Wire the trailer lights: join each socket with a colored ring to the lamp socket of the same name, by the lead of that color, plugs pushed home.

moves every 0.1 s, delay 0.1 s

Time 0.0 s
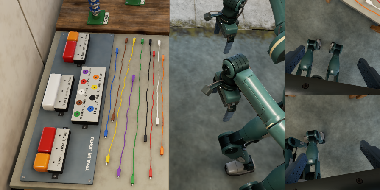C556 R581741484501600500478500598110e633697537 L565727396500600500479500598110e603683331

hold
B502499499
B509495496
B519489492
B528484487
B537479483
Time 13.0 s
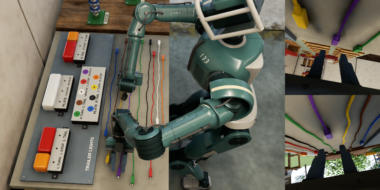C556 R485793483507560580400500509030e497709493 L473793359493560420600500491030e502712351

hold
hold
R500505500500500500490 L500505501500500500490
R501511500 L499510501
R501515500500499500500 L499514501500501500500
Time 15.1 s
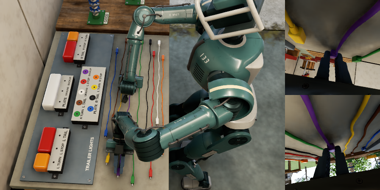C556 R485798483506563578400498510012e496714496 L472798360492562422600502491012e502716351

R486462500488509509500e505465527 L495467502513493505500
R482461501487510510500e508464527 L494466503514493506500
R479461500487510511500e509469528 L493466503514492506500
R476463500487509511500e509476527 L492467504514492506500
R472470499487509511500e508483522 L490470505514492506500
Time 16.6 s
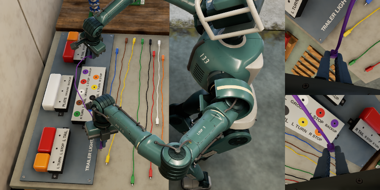C556 R438760480485597519430476567012e502693520 L457761373485597480589522540012e520703332

R467502492486510512500 L487497521514493506500e500501500
R468504490486509512500 L489501524514493506500e500503499
R469504490486509511500 L490503525515492507500e499503500
R469504490487510511500 L490505527515492507500e499506499
R469504491487510511500 L490506526515492506500
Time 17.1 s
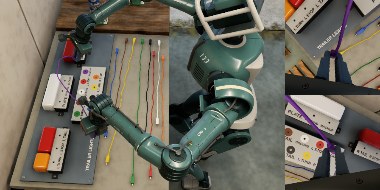C556 R421761475467595499447482583012e500699520 L450760384475597503580519557012e520704332

R471507491487509511500 L490505526514493506500
R475513493488508510500 L490504526514493507500
R481522495490507509500 L491503525514493507500
R487531497492506507500 L491503523515493506500
R492537499493505506500e497519502 L492502518514493506500
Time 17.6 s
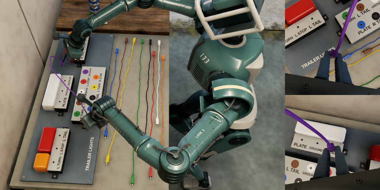C556 R408767470450586486463493593012e498707519 L445762398463590523570511571012e519708332

R494537500494504505500e498518501 L494502512513493506500
R496529500496503503500e500514500 L497501507510495505500
R498519500497502502500 L498500504507497503500
R499509500 L499500502503498501500
R500503500 L500500500
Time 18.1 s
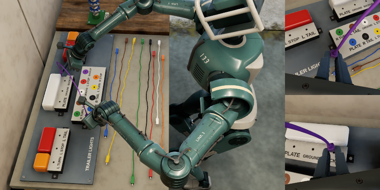C556 R405783470443580482470500595012e497716519 L442763404452580536562501579012e521712330

hold
hold
L500500500
hold
hold
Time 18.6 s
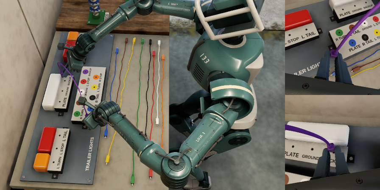C556 R405784470443580482470500595012e497716519 L442763404452580536561500579012e521712330

R500503500
R500507499
R500511499501500500500
R500513499
R500512500
R500511500
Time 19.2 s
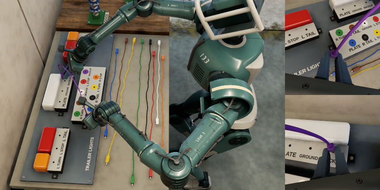C556 R405787469443580483470499595012e497719518 L442763404452580536561500579012e521712330

R500512500500500499500
R500517500
R500522500501500497500
R500525500
R500526500
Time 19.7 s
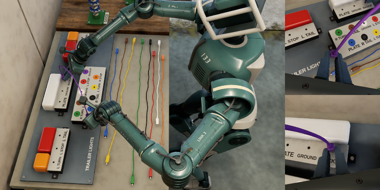C556 R405789469442579482470499595012e497721518 L443762404452580536561501579012e521712330

hold
hold
hold
hold
hold
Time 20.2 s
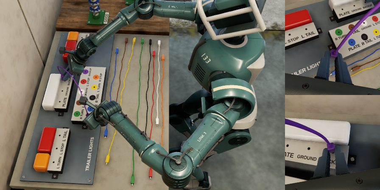C556 R405789469441579482470499595012e497721517 L443763404452580536561501579012e521712330

R502520500501500496500
R501513500501500497500
R501505500500500499500e499495500
R501496500500500501500
R501492500499500503500
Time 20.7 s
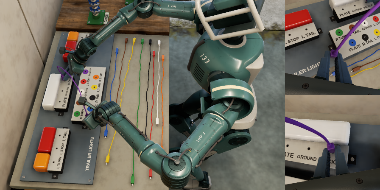C556 R405789469441578482470499595012e497720518 L442763404452580536561500579012e521712330

R501489500498500505500
R502493500498500504500
hold
hold
hold
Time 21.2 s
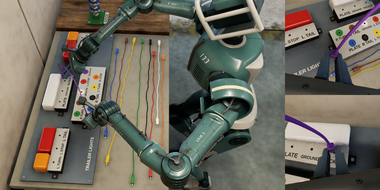C556 R405786469437575480470500595012e497716521 L442763404452580536561500579012e521712330

hold
R500504500
R500508500
R501510500
R501511500501500499500
R500513500
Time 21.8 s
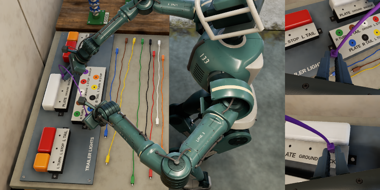C556 R405788469437575480470500595012e497717521 L442763404452580536561500579012e521712330

R499515501501500499500
R499518501500500498500
R500520501
R500519501
hold
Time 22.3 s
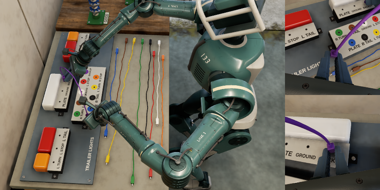C556 R406792469437575480470500595012e497720519 L443763404452580536561501579012e521712330

hold
R500513501
R500509501501500498500
R500506500
R500502500500500499510
hold
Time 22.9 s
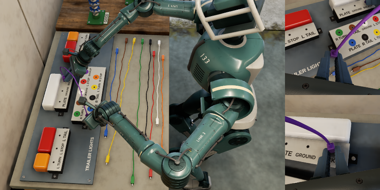C556 R406792469437575480470500595012e497720520 L443763404452580536561500579012e521713330

hold
hold
R500498500
R504495501
R508489503e503484509
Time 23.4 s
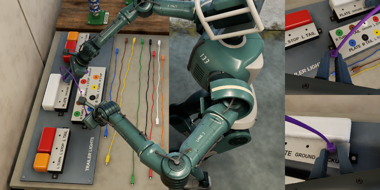C556 R406792469437575480470500595022e497720520 L442763404452580536561500579012e521712330

R515481506502499499500
R519475509504498497508
R519472512507495494500
R517472514510493492500
R515472515512492490500
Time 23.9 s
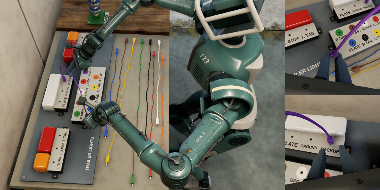C556 R413782473441579483467496594030e500710527 L442763404452580536561500579012e521713330

R514473515513491489500
R514475517514490489500e504482500
R515478520514491489500e504482499 L500500501
R517483524514491489500 L499500507
R519490528514491489500 L497500515
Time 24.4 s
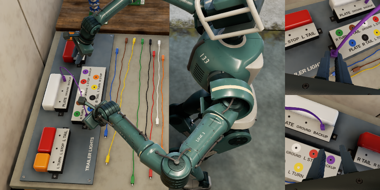C556 R420768482458591495450482585030e502700529 L442763404452580536561500579012e521712330

R519495532514491490500 L494500528500499500500e482493517
R520497534514491490500 L492500539
R521497535513491489500 L491499546500499501500
R521498535513491489500e506491508 L491499548500498500500
R521498535514491489500e506490506 L491499548
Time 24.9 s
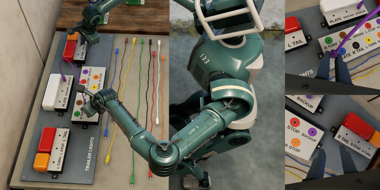C556 R430764498475596512433474570030e505696534 L439763419452580536560500580012e511710340

R521497534514491489500e506491506 L491499549500499500500
R521497535514491489500 L491499548500499501500
R521497535514491489500 L491499549501498501500
R521499534514491490500e506503513 L490499549
R521502533514491490500e505505513 L491499549500499500500
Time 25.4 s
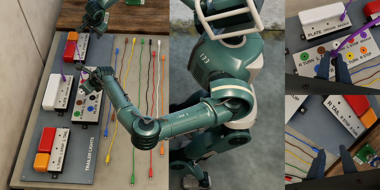C556 R441762517490594533418474550030e509692538 L435762445451580535558500582012e498709360

R521506532514491489500e504509513 L491499548500499500500
R521507531514491489500e504508512 L491499548500498500500
R521508530514491489500e504505510 L491500547
R521508530514491490500e505501508 L492502545500499501500
R521508530514491490500e505500507 L493509536
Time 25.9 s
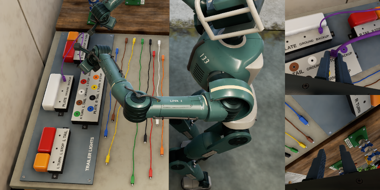C556 R452765533500584555406481530030e511695545 L430762470450580533556500583012e492710385

R520508529514491489500 L494517526500499500500
R519509528513491489500e504508510 L496525516
R517512525512492490500e503512511 L498531509
R512519518511493492500 L498532506501500501500
R507524510509495494500 L498530504
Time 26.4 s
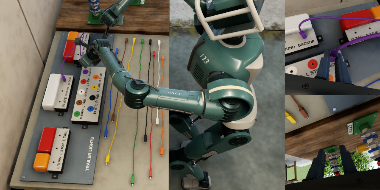C556 R462769548503568573401494511030e514698550 L427772483450580533555500584012e492717400

R503523504506496496500 L499524503
R500517502503498497500e494514497 L500515502
R500509500 L500507501e500501504
R500503500501500500500
hold
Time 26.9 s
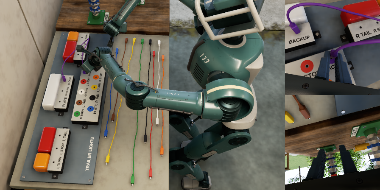C556 R464779551504561579400500504030e511704548 L427783484449580533554500584012e492723403

R500499500500500500500
hold
hold
hold
L502503500
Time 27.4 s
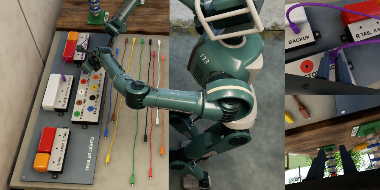C556 R464778551503560580400500504030e511704548 L427783484449580533554500584012e492722403

L503506500
L503510500500499501500
L502511499
L501513500500500500500
L500515500
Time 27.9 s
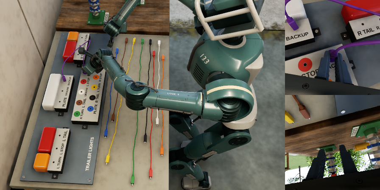C556 R464778551503560580400500504030e511704548 L428786484448579533554500584012e492724403

L500516500499500498500
L500517500
R499502500 L500515500
hold
hold
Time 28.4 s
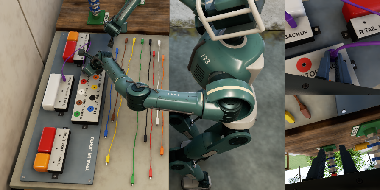C556 R464778551503560580400500504030e511704548 L427788484448579533554499584012e492726403

hold
L500519500498500497500
L500522500
hold
hold
L500517500
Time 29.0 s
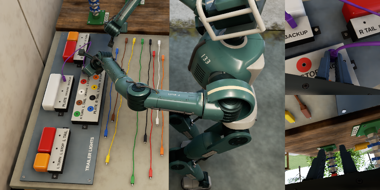C556 R464778551503560580400500504030e511704548 L427788484448579534554499584012e492727403

L500512500498500498500
L500507500499500499500
L500502500499500500510
L500501500
hold
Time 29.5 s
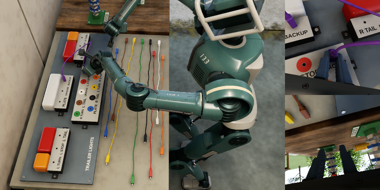C556 R464779551503560580400500504030e511704548 L427789484448579533554500584018e492726403

hold
L501499500
L504495498e499491496
L507488495
L511480490498501499500
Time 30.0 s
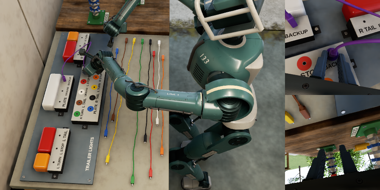C556 R464779551503560580400500504030e511704548 L429787484448579533554500584022e492725402

L514474486496503497508
L513471484491505495500
L511472483487507494500
L509473483485508493500
L508475481484508492500
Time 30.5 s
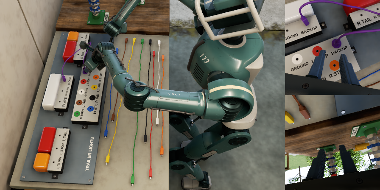C556 R464779551503560580400500504030e511704548 L435774476456586525561508579030e491715396

L508478478483509492500
L509483473483509492500
L509489468483508492500e502485499
L510494464483508492500
L511496462483509493500
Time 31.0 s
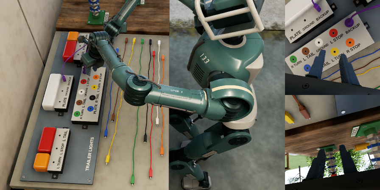C556 R464779551503560580400500504030e511704548 L439765462471596503574520564030e492706396

L511496461483509492500
L510495461483508492500
L511496461483508492500e502491493
L511498461483509492500e502491493
L511499462483509492500
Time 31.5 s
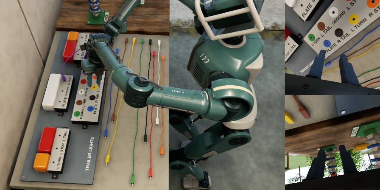C556 R464779551503560580400500504030e511704548 L445763442483596477586526544030e493702391

L511506463483509493500
L511513464483508493500
R500503496 L511520465483508492500
R499507490 L512523467483508492500
R498512482 L512524466483509492500e498507499
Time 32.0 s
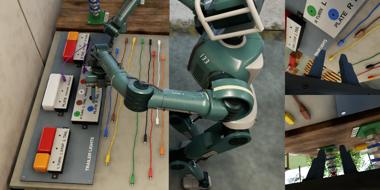C556 R464779550503560580400500504030e511704548 L451768423490587451595524522030e493702387

R498516475 L511524466483509492500
R498519471 L510525468483508493500
R498521470 L510527472484508493500
R498521471 L507529479487507494500
R498519473 L504530487490505496500
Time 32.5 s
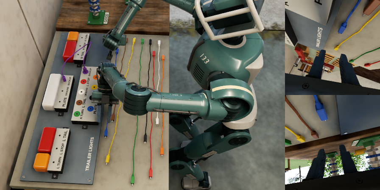C556 R463789536503560580400500504030e504711539 L456782407491570429599514501030e492707387

R498514479 L502526494493503497500
R499509486 L501519499496502498500
R499504493 L500509500
hold
hold
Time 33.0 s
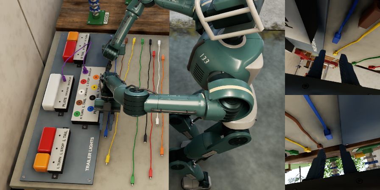C556 R462794528503560580400500504030e500716532 L457792405490564424599510496030e491716390

R500500501
hold
hold
R501505500500500499490 L499506501500500500490
R501511500 L499512501e500506505
R501515500 L499517501500501500500e500508506
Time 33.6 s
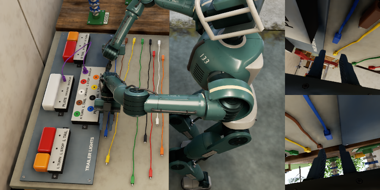C556 R462794528503560580400500504024e500717532 L457792405490564424599510496027e491716391

R501516500 L498517500
R501513500 L499514500
R500509500 L499509500
R500504500 L500504500
hold
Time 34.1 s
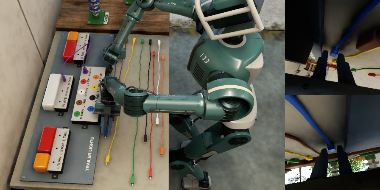C556 R463801528504560580400501504020e500721530 L456800405490564424599510495020e491721393

R500500500 L500500500
R500500500500500500480 L500500500500500500480
hold
hold
hold
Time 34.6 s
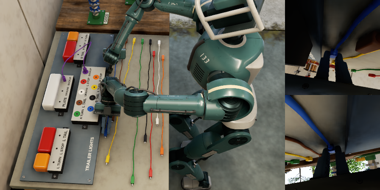C556 R463802528504560580400501504012e500721530 L456800405490564424599510495012e491721393

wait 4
R500498500e499496498 L500498500
R500493500e499491498 L500493500e500492501
R500489500e500488499 L500489500e500488500
R500490500e500490500 L500490500e500490500
hold
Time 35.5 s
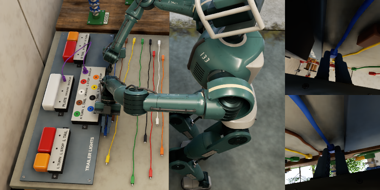C556 R463799528504560580400501504012e500718530 L456797405490564424599510495012e491718393

hold
L500500500
hold
L500499500
hold
hold
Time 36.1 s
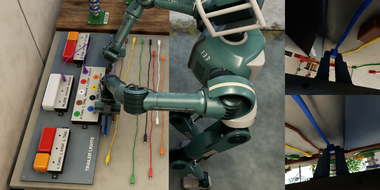C556 R463798528504560580400501504012e500717530 L456796405490564424599510495012e491717393

hold
R500494500499500501500 L500494500501499501500
R500488500497501503500 L499487501504498503500
R500479499493504504500 L497478501508495505500
R500473498490506505500 L494472502511493506500
R498469498488506507500 L490468502513492507500
